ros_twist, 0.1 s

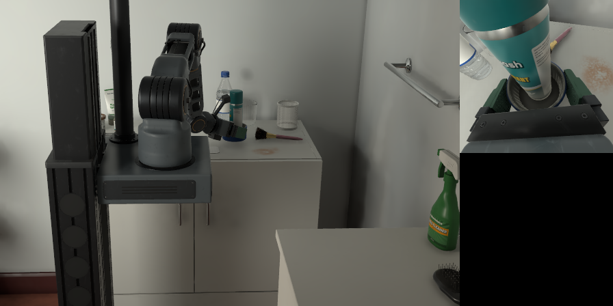R 281 560 17, 75 55 -37, 59 -80 1, 89. Camera 120 -1574 728, 7 93 -35, 100 -6 2

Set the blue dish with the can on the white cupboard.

twist: {linear: {x: 0.001, y: 0.001, z: -0.024}, angular: {x: 0.00, y: 0.00, z: 0.00}}
gripper: {position: 0.079}
